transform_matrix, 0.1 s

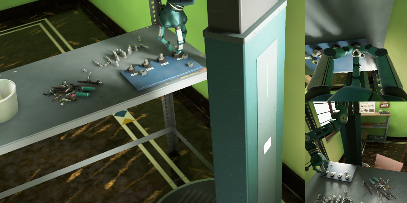R 305 -287 743, -1 1 -100, -91 -42 1, 20, tips 0 -18 152, 16 9 152, -16 9 152. Base. Camera -648 1034 1566, 54 -65 -54, -81 -57 -12
matrix: 0.419 -0.908 -0.014 0.305 -0.908 -0.419 0.008 -0.287 -0.013 0.009 -1.000 0.743; gripper: 0.020; thumb: 0.000 -0.018 0.152; index: 0.016 0.009 0.152; middle: -0.016 0.009 0.152
base: 0.000 0.000 0.000

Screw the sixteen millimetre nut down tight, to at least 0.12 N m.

matrix: -0.039 -0.999 0.002 0.305 -0.999 0.039 0.000 -0.287 0.000 -0.002 -1.000 0.744; gripper: 0.006; thumb: 0.000 -0.017 0.152; index: 0.015 0.009 0.152; middle: -0.015 0.009 0.152
